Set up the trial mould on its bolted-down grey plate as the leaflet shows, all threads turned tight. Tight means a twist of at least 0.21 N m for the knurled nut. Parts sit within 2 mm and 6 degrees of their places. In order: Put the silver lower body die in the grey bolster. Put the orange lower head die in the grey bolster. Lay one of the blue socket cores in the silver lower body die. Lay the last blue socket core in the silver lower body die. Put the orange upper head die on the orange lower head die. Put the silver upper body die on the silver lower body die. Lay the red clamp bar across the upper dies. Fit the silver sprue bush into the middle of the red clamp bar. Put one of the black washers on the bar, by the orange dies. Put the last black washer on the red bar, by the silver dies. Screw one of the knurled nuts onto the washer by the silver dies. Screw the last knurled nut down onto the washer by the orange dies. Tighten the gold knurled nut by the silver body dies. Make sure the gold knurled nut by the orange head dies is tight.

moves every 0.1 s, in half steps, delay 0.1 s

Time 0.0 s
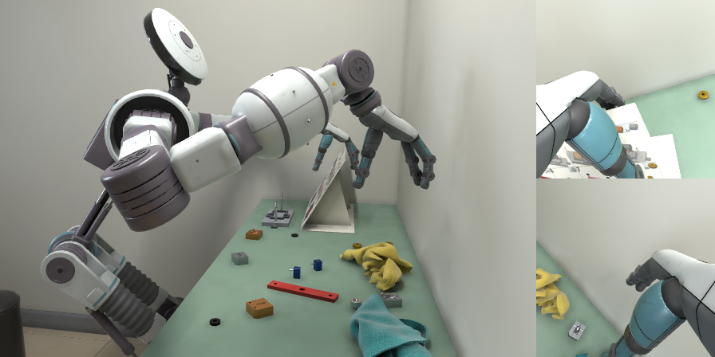C511 R567545488501600500598499517119t521486652i530630654m506630655e450537433 L561563641500600500401500483119t522514652i530370654m506370654e488540738

hold
L505488488
L516468468
L519440459
L516418464
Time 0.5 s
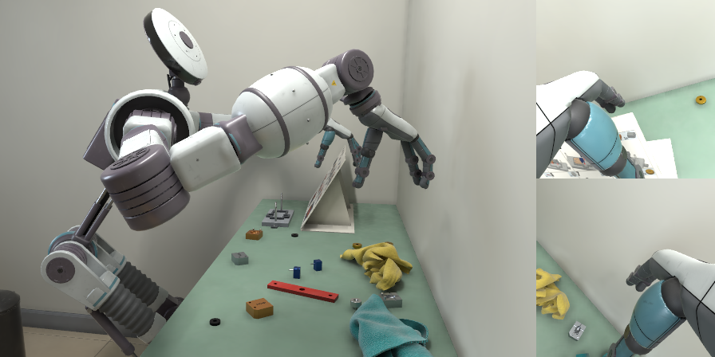C511 R567545489501600500598499517119t521486652i530630654m506630655e450537433 L563558637500600500401500483119t522514652i530370654m506370654e491538735

L508428477e525456474
L502466491
hold
hold
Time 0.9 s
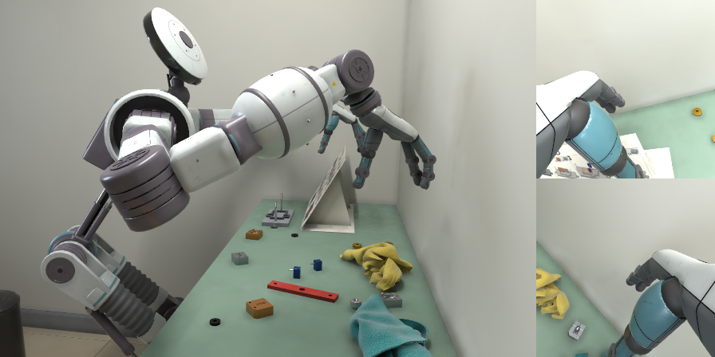C511 R567545488501600500598499517119t521486652i530630654m506630655e450537433 L564546632500600500401500483119t522514652i530370654m506370654e497531729

hold
hold
L500498500
R500492500 L500492500e503508495
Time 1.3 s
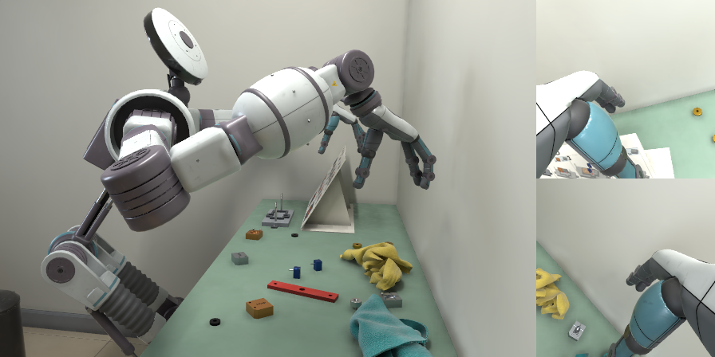C511 R567545488501600500598499517119t521486652i530630654m506630655e450537433 L564547633500600500401500483119t522514652i530370654m506370654e497531729

R500480500e500488500 L501482502e505514488
R500470500e500478500 L500470500e504508486
R500462500e498464501 L500460500e502496485
R498452501e498452499 L498452501e502486485
